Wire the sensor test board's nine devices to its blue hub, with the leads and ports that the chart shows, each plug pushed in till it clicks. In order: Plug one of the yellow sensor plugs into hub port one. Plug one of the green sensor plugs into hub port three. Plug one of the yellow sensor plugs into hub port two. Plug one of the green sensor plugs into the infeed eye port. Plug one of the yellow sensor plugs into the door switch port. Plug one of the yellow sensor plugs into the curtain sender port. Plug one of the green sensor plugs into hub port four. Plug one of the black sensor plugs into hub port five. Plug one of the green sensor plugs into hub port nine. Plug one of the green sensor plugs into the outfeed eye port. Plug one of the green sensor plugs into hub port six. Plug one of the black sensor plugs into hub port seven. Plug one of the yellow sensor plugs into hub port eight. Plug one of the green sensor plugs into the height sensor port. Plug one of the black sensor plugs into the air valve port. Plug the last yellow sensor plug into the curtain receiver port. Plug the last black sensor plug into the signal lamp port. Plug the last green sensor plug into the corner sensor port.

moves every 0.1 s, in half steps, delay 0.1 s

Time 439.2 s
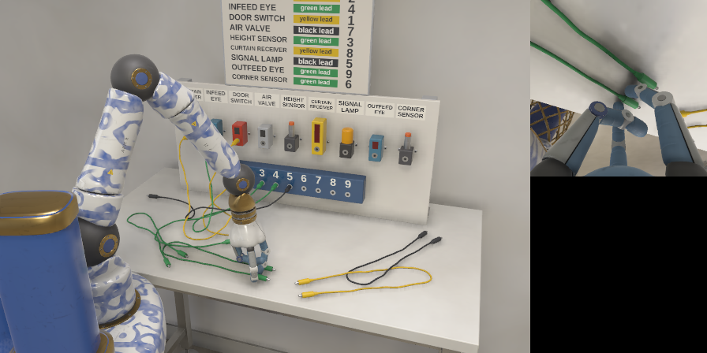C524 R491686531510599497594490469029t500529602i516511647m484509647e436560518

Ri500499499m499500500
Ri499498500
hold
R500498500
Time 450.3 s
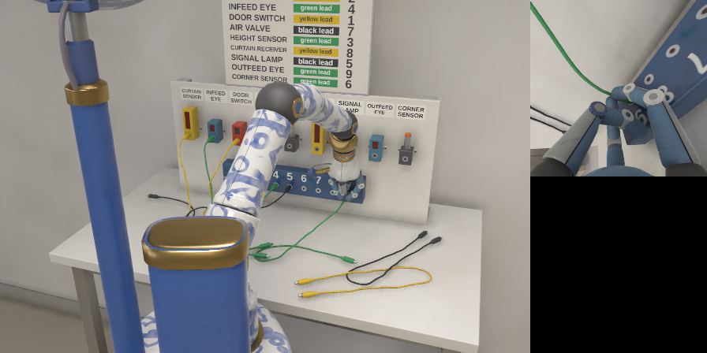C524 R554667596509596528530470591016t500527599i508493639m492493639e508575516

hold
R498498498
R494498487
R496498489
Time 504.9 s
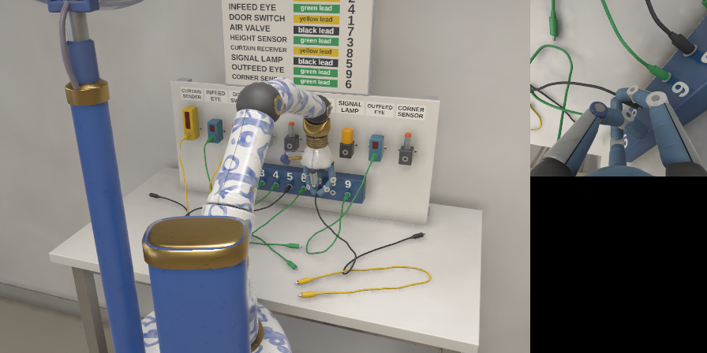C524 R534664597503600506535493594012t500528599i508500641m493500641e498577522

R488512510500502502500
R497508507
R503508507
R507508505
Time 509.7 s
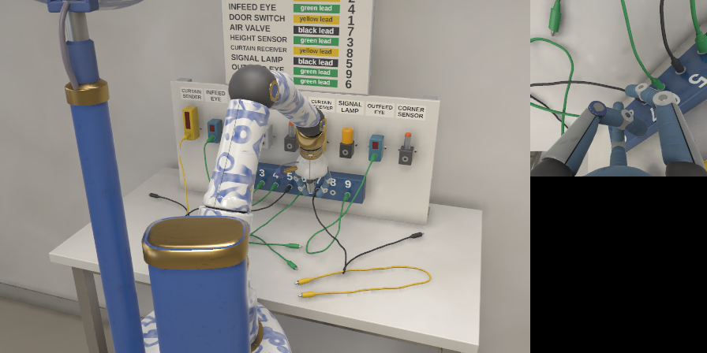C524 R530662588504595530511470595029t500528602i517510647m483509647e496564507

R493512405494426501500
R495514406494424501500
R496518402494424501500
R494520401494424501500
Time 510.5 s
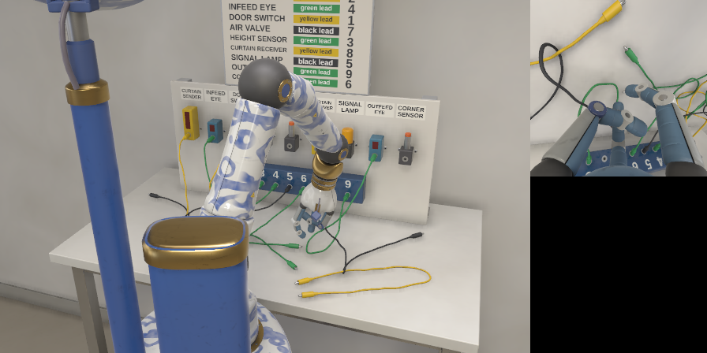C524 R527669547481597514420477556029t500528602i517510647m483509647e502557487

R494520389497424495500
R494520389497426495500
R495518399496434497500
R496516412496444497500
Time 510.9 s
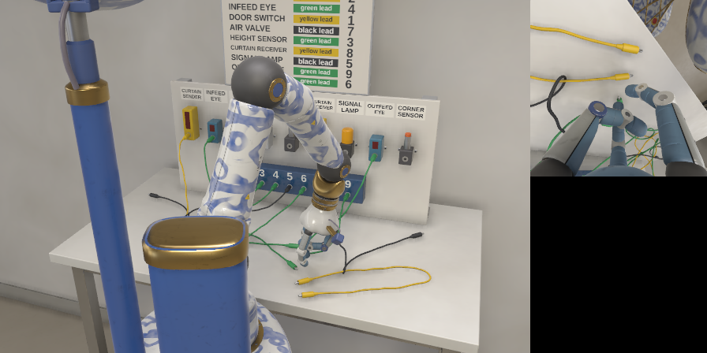C524 R526674524481598503402481508028t500528602i517510647m483509647e500555480

R498512435498458498500
R498506457498474498500
R498502479498486500500
hold
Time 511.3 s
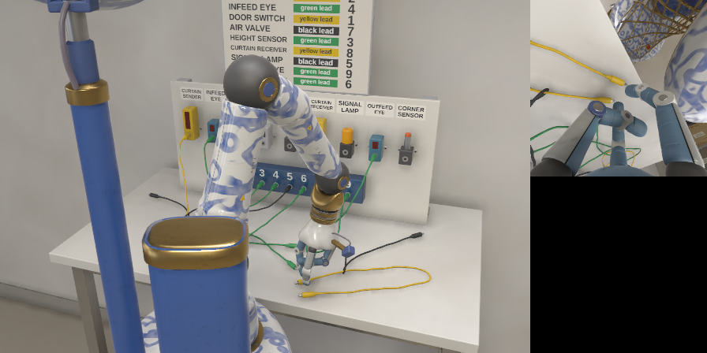C524 R525676511483598497403482482029t500528602i517510647m483509647e497553476

hold
hold
hold
hold
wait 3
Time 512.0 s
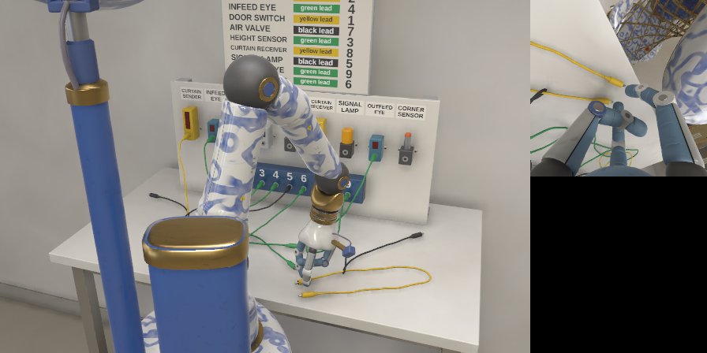C524 R525676511482598497403482481029t500528602i517510647m483509647e496553476

R509510504500494500500
R519522506500488498500
R525536507500484498500
R523542506500484498500
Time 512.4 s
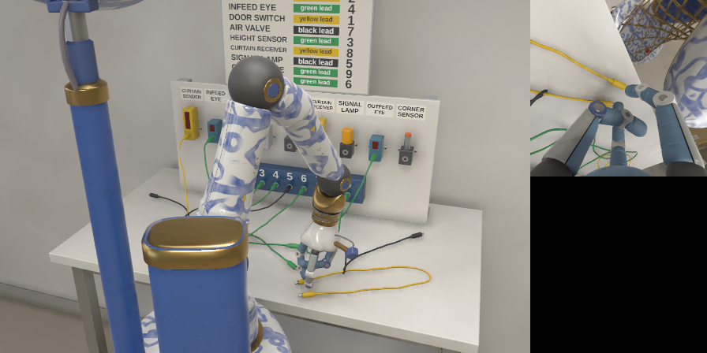C524 R527678512483598496404482477029t500528602i517510647m483509647e500554477

R515536505500488500500
R507522503
R502510500
hold
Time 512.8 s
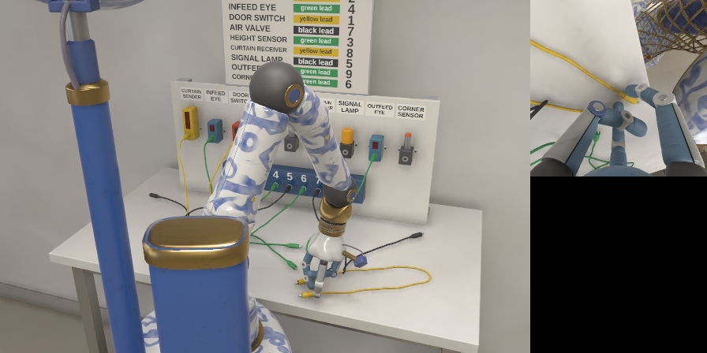C524 R530685513483598494407482469029t500528602i517510647m483509647e507558482

hold
hold
R500500500
R500502500
R500504500
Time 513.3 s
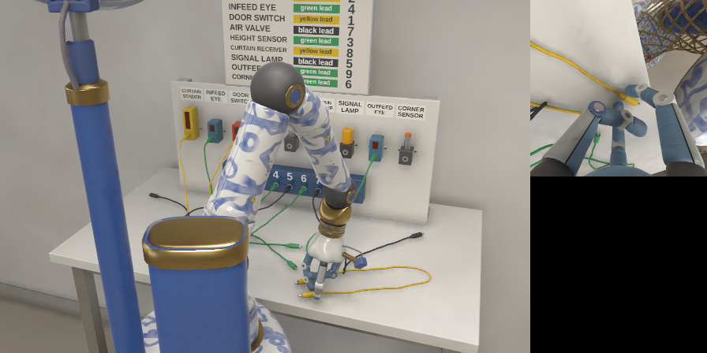C524 R530686513483598494406482469029t500528602i517510647m483509647e508558482

R500506500
hold
R500504500
R498504500
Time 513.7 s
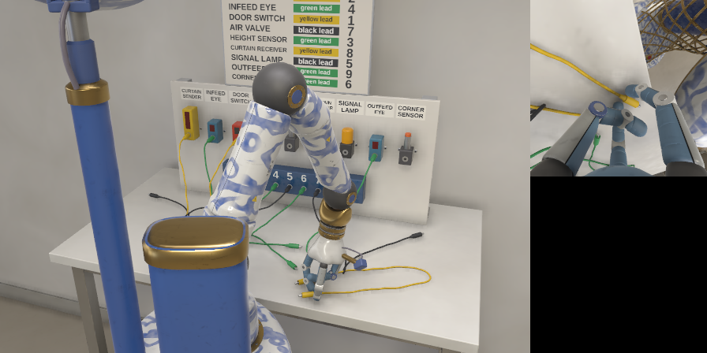C524 R530687513483598494406482469028t500528602i517510647m483509646e508558482

R500500500m500501500
Ri499500500m500501501
Rm500502501
Rm500501501
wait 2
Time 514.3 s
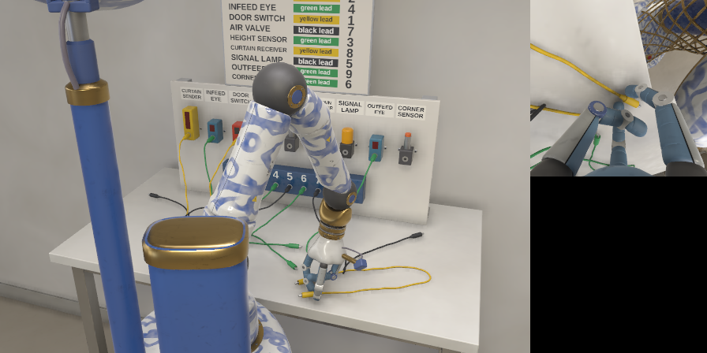C524 R530687513483598494406482469028t500528602i516510646m484510647e508558482

R498498500m499501500
hold
R498498500m499500500
hold
Rm500499500
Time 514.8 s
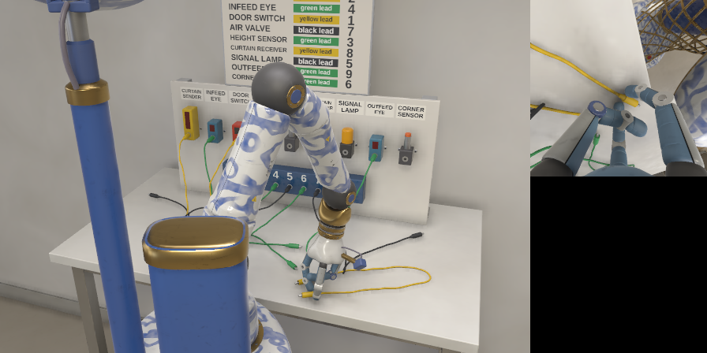C524 R530686513483598494406482469028t500528602i516510646m483510647e508558482

hold
Ri493496501m508496500
Ri486491492m515492492
Ri485491492m515492492
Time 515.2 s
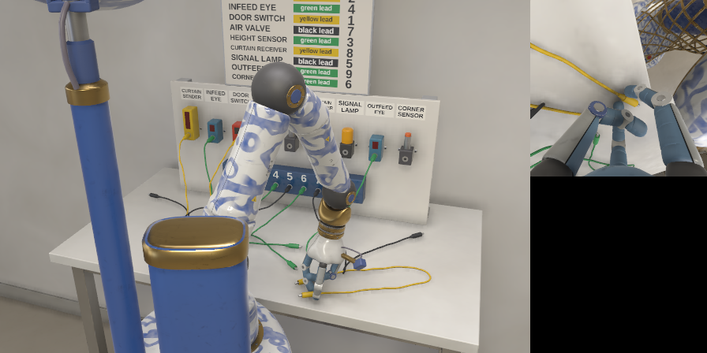C524 R530686513483598494406482469024t500528602i514508647m486508647e508558482

Ri486491491m514492491
Ri485494490m514493490
Ri485496490m515495490
Rt500500499i485499491m515497491
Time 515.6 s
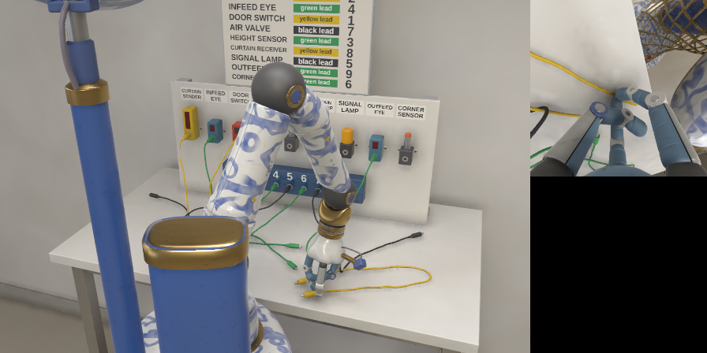C524 R530686513483598494406482469013t500528603i507499642m492500642e508558482

Rt500500497i486500492m514499492
hold
hold
hold
R500492500
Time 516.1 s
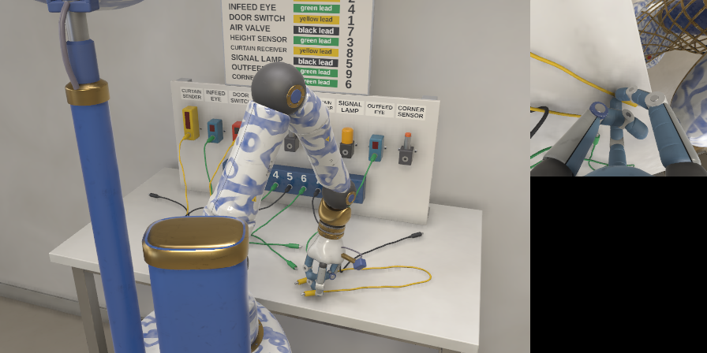C524 R530686513483598494406482469013t500528600i507499642m492500642e508558482

R500482500502502500500
R498468502502506498500
R497458506500514500500
R495454515500528500500
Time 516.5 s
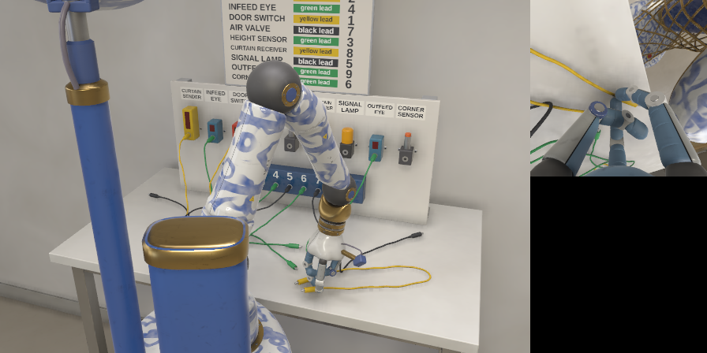C524 R530683513484599496406483471013t500528600i507499642m492500642e505556480

R495456528500542500500
R494460544498554498500
R495468558498564498500
R496474573500568498500
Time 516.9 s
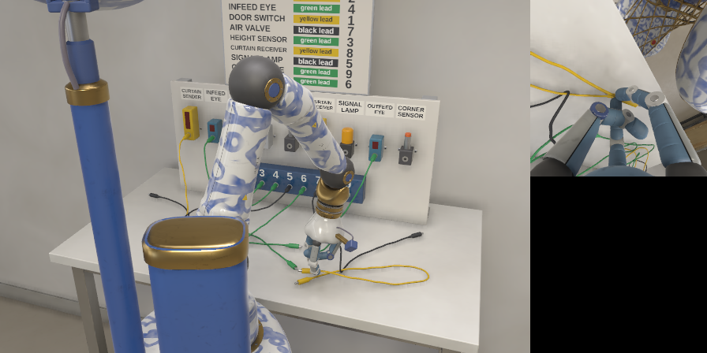C524 R529674518484599500401484498013t500528599i507499642m492500642e498554478

R497476581500568498500
R497478589500570498500
R499478593500570498500
R500480596498570498500
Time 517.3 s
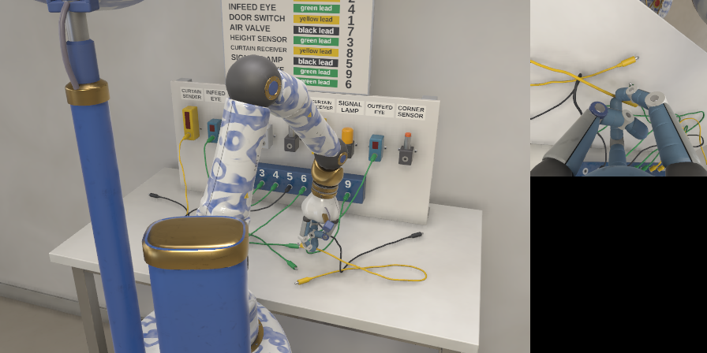C524 R528668535487599507412486546013t500528599i507499642m492500642e497554481

R502480598498570498500
R502482598500570498500
R502482598500568498500
R502480596498568498500
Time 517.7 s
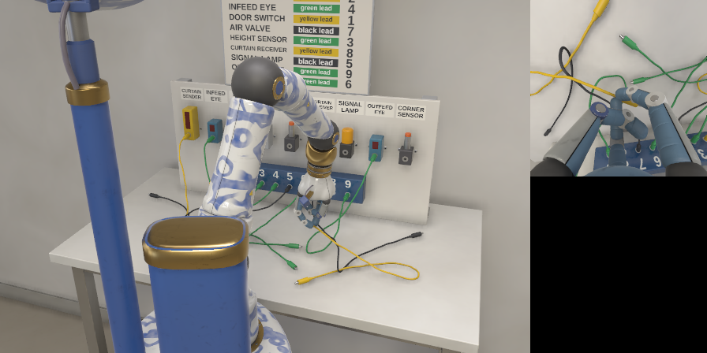C524 R529664556493599510445488583013t500528600i507499642m492500642e499557490

R503480594498570498500
R501480590500570498500
R502482586500568498500
R504488578500562498500
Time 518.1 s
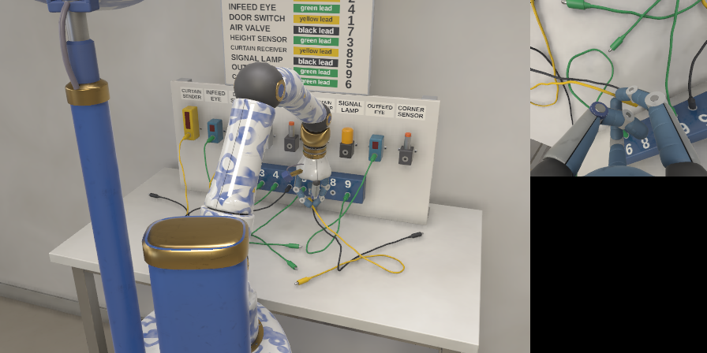C524 R529661573498599510486490598013t500528599i507499642m492500642e499562502

R505496570500554500500
R508502556500538500500
R510508547500524498500
R506512532500512498500
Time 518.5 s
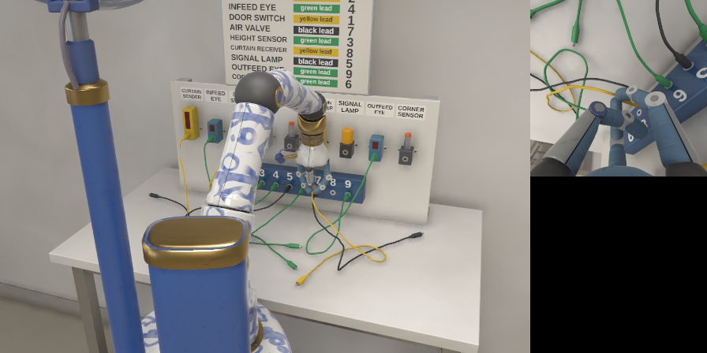C524 R531659590502600509530491595013t500528600i507499642m492500642e498570514

R505512517
R503506507502500500500
hold
hold
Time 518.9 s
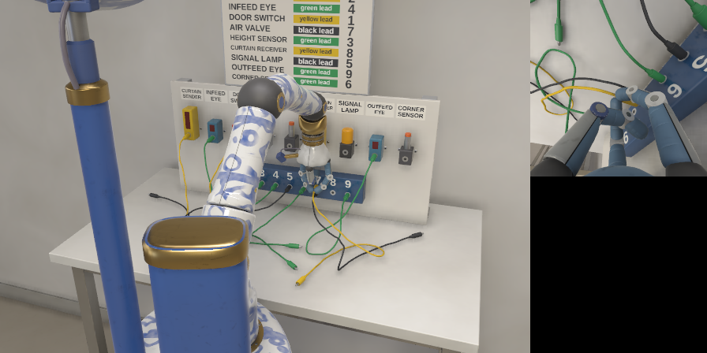C524 R532661595503600508535491593013t500528599i507499642m492500642e499573518

hold
hold
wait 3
R508504500500502500500
R516508501498504500500
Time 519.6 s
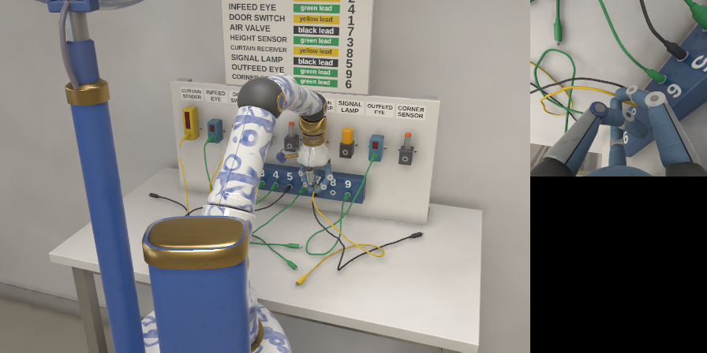C524 R532661595503600509535490593013t500528600i507499642m492500642e499573518

R524514502498506500500
R528516503498506502500
R530516502498506502500
R528514501500506500500
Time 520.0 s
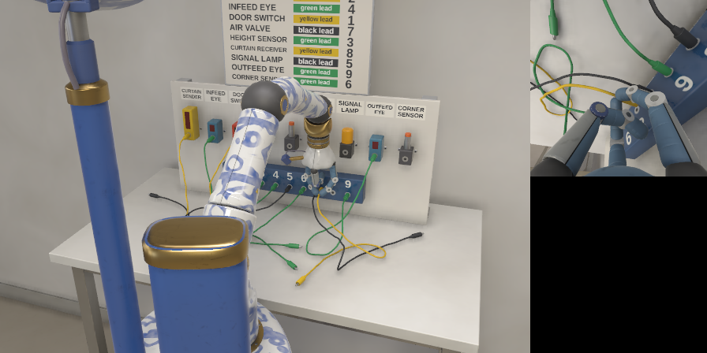C524 R536664595503600507538492592013t500528599i507499642m492500642e501576520

R520512502500506500500
R516508501500504500500
R511508504
R509508506
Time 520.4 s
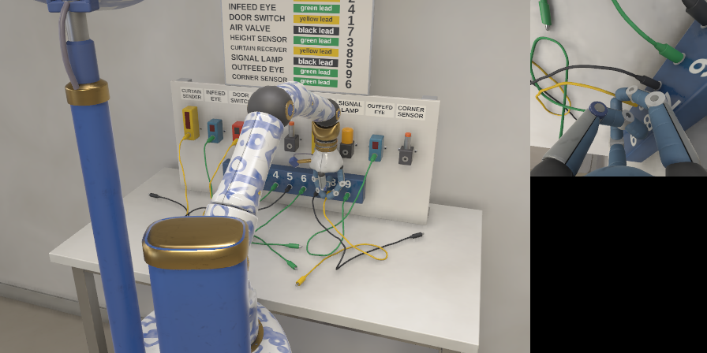C524 R541666595503600507541493591013t500528599i507499642m492500642e504579522

R507506507
R507506505
R503502507504500499500
R500498508509500496500
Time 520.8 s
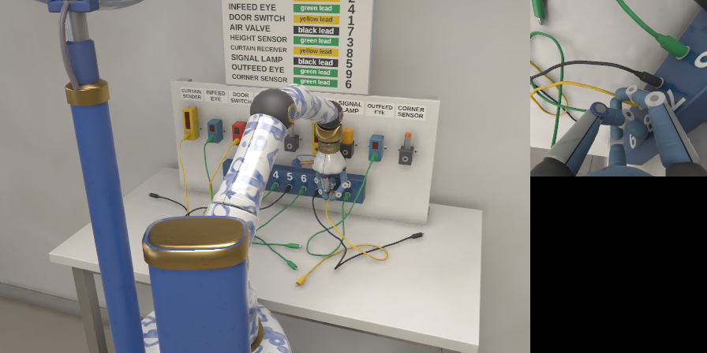C524 R543668596503600506542493591013t500528600i507499642m492500642e505581523

R500496508516500493500
R501496506518500491500
R501496506513500494500
hold
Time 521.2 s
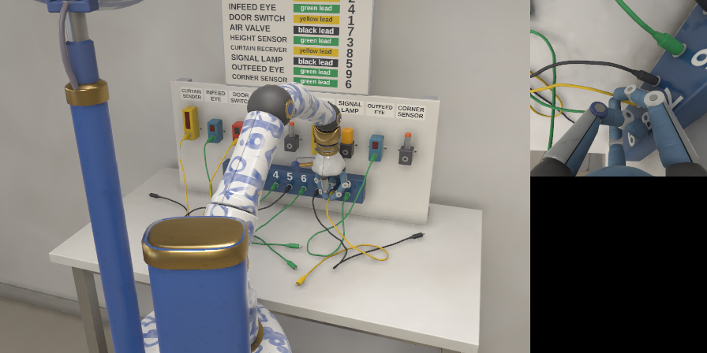C524 R543668597506599513541485590014t500528599i507497641m492498641e503577520

hold
hold
R502498509513500494500
R502498511525500488500
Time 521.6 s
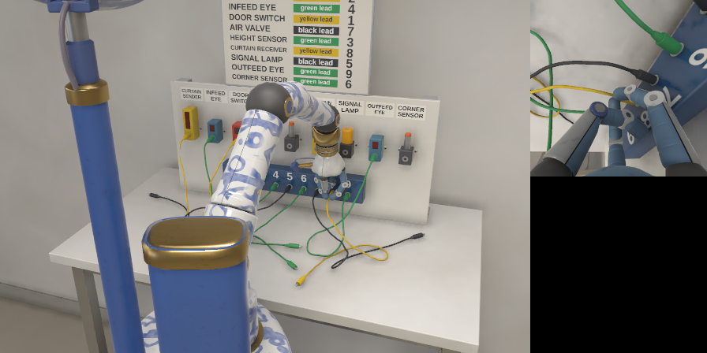C524 R543667598508598517541481589014t500528600i507496641m492497641e503576520

R504496513520500492500
R505496515509500496500
R507498518
R505498517
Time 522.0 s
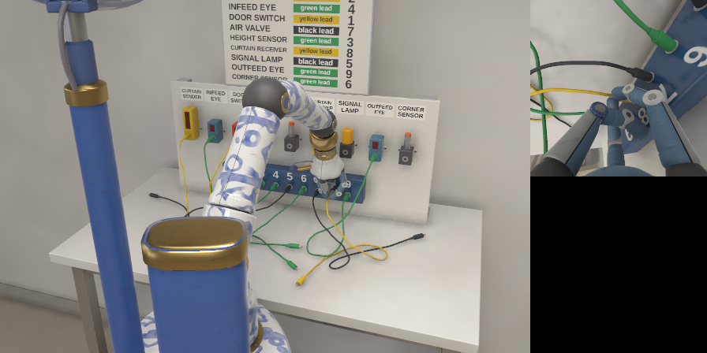C524 R544667599513595527540470587016t500528599i507493639m491494640e502573516

Rt500500501
Rt500500502
hold
Rt500500502
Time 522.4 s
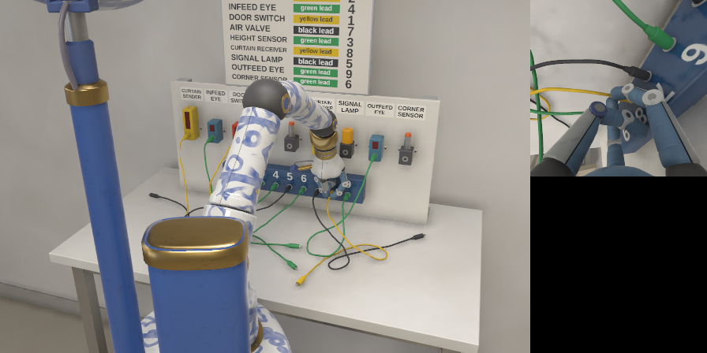C524 R544667600513595527540470587017t500528600i507492639m491494640e502574517

hold
R498498498t500500499
R494498489
R494498489
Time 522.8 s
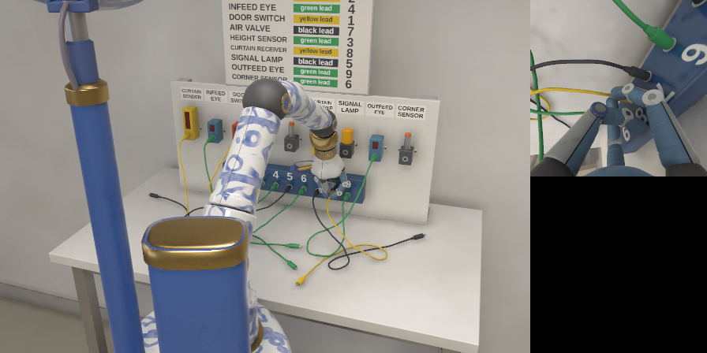C524 R544667600513595528540469586016t500528602i507493640m492495640e502573517

hold
R500498498
hold
Rt500500501i506504502m495503501
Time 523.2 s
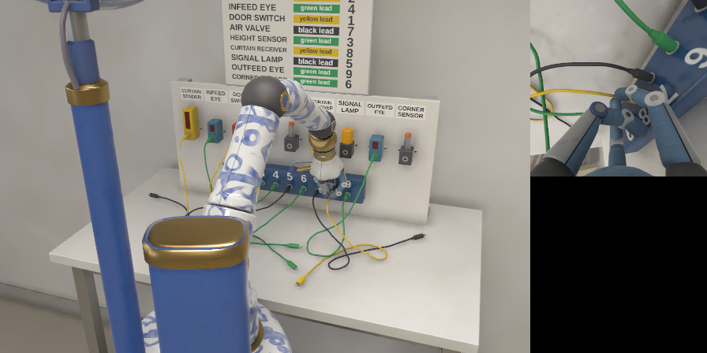C524 R543667598513595528540469586013t500528601i507498641m492500642e501572516

Ri507504499m493504499
hold
Rt500500501i508505501m492505500
Rt500500499i507507505m494506504
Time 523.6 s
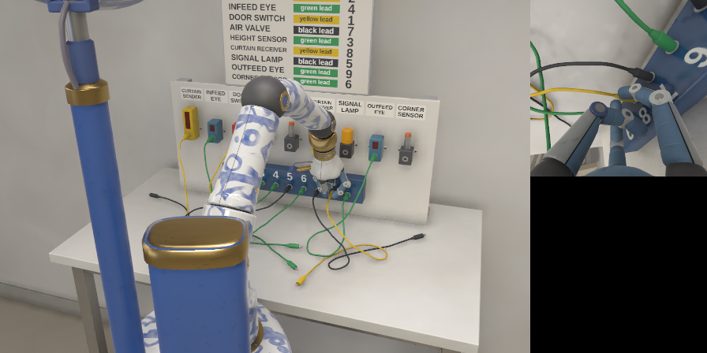C524 R543667598513595528540469586020t500528602i512501641m487503641e501572515

Rt500499498i503506505m498505504
Ri500504504m501503503
Rt500500499i499502502m501502503
Ri499501501m501501502
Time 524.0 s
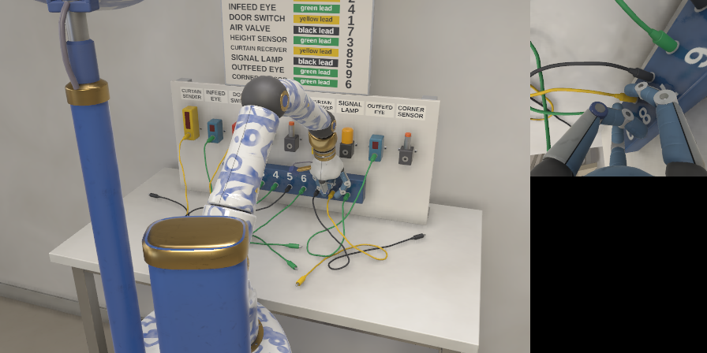C524 R543667598513595528540469586028t500527600i518508646m483508645e501572515

hold
Rt500500501
Rt500500502
hold
Rt500500502
R499494496
R496488491
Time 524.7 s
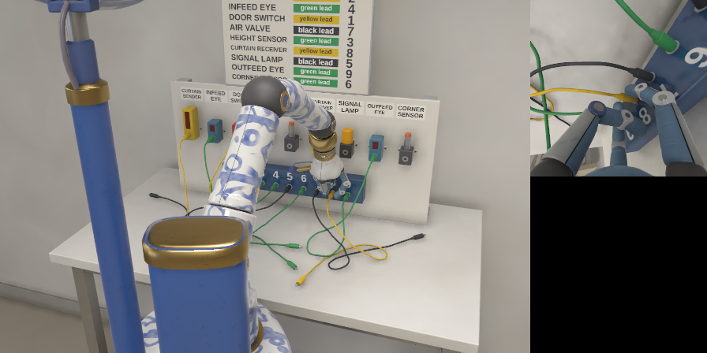C524 R543667598513595528540469586028t500528602i517509647m483509647e501572515

R492482480500506502500
R487480471498512502500
R477482461496526501500
R468486453493540503500
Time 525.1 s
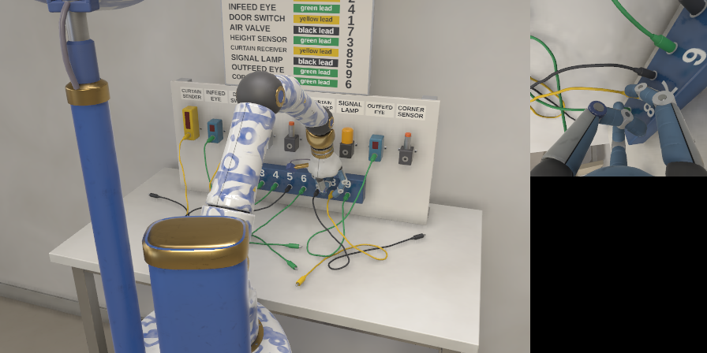C524 R541663594514595527545470584028t500528603i517509647m483510647e499569512

R458492443493554507500
R451500436490564508500
R444506430490570508500
R440514428490572508500
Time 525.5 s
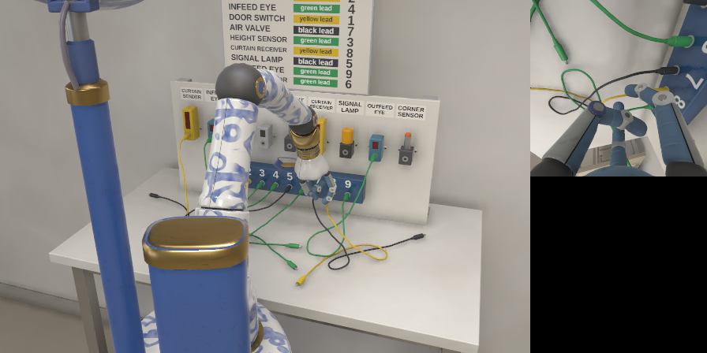C524 R532662581518597516576476560028t500528603i517509647m483510647e489564508

R444524432492572511500
R452536442494570511500
R465544459496562511500
R478546476498554510500
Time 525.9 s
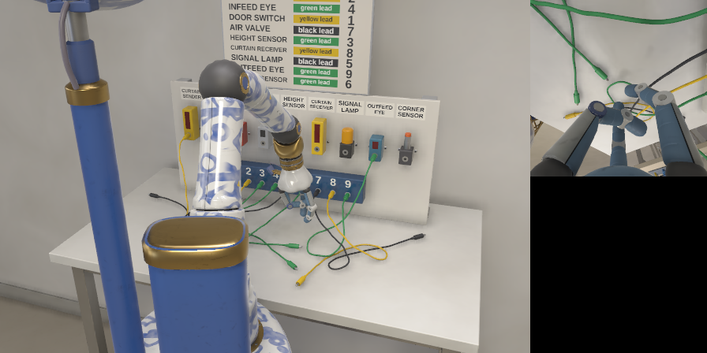C524 R521668568515599503597485516028t500528603i517509647m483510647e482561505

R490538488499538508500
R495526495499524504500
R498512498
hold
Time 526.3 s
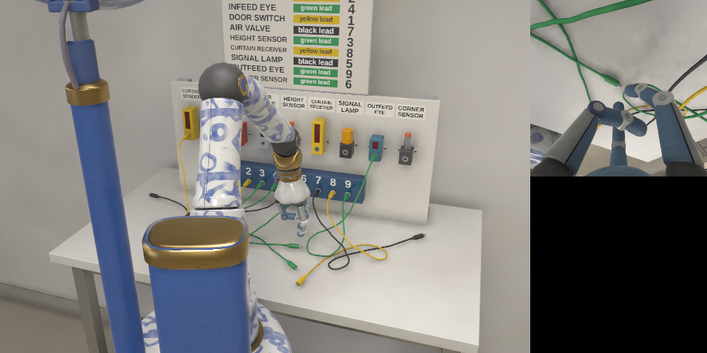C524 R519675566511599499599489493028t500528603i517509647m483510647e481563509

hold
hold
hold
hold
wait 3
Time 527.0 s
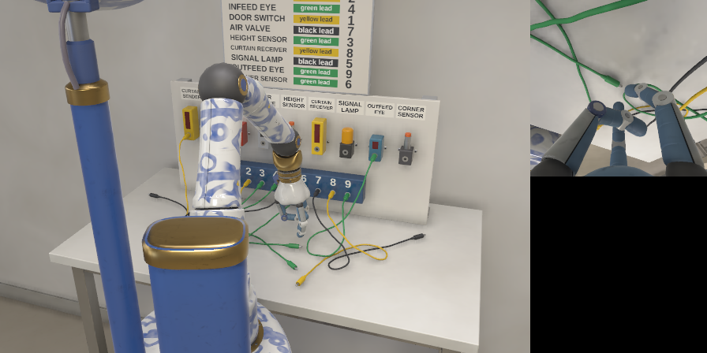C524 R518676565511599499599489492028t500528603i517509647m483510647e481564509

R488510500500498502500
R473522501500494502500
R463534501500490500500
R464540499500490500500
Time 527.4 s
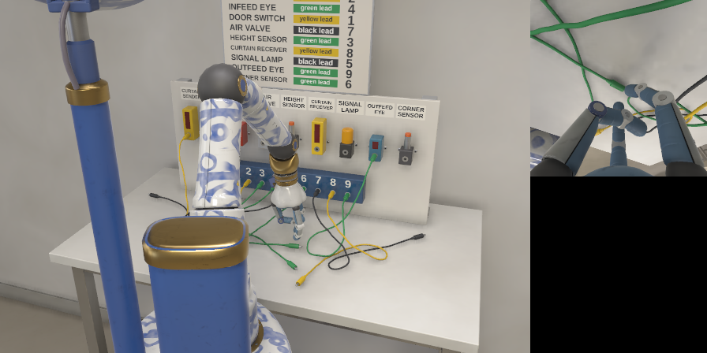C524 R515679566510599500599490494028t500528603i517509647m483510647e480564510

R476536498500494500500
R490526500
hold
R500504500
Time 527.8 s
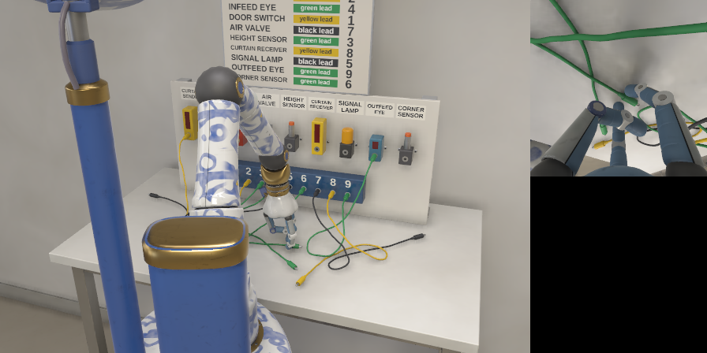C524 R511686566510599500599490498028t500528603i517509647m483510647e479566513

hold
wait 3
R500502500
R500504500
R500506500
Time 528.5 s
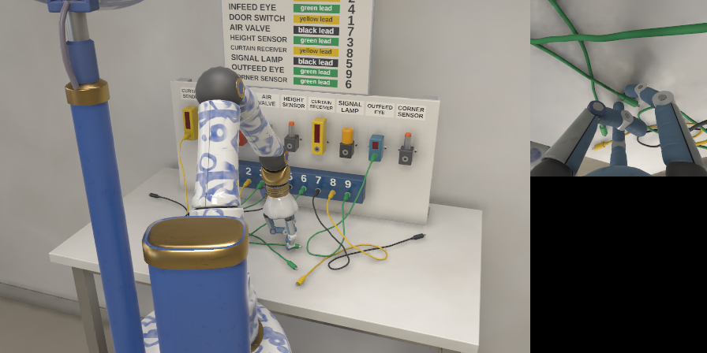C524 R511686566510599500599490498028t500528603i517509647m483510647e479566513

R500506500
R500504500
R500500500i500501500
hold
Ri500502501
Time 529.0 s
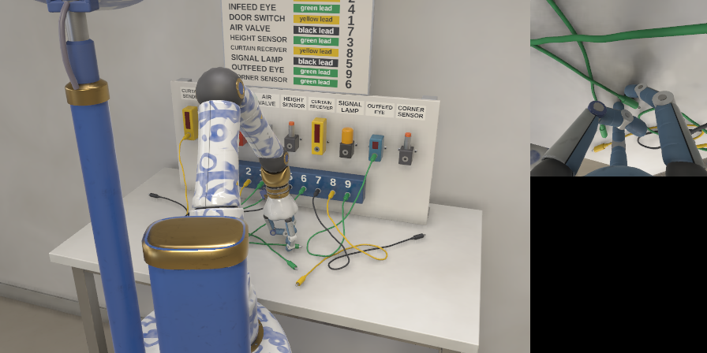C524 R511687566510599500599490498028t500528603i517509646m483510647e479567514

hold
hold
hold
R502498498500498500500
Ri501501501
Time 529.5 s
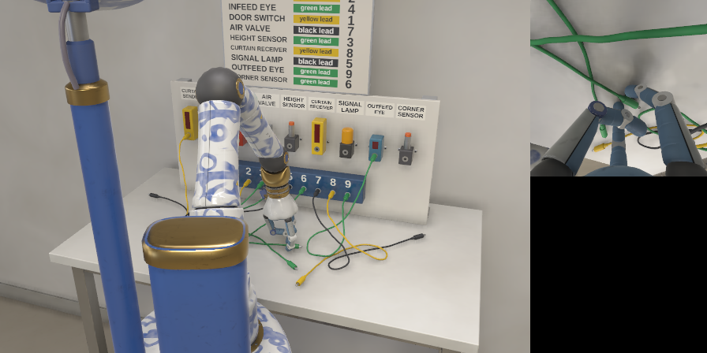C524 R510687566510599500599490498028t500528603i516510647m483510647e479567514

R502498498i501500500
hold
Ri500499499
hold
Ri492495500m507496501
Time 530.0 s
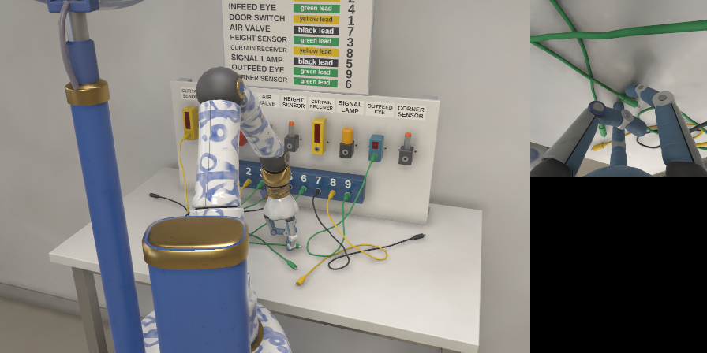C524 R511686565510599500599490499028t500528603i517510647m483510647e479566513

Ri485491492m515492492
Ri485491492m515491492
Ri485492491m515492491
Ri485494490m515494490
